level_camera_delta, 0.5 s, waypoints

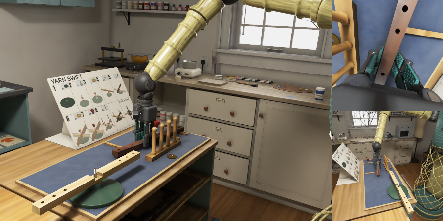R -68 483 1211, 0 100 0, -77 0 64, 34. Base. Camera 525, 1 28 96, 100 -4 0

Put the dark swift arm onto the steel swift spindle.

R500487500500500500485 B500500500
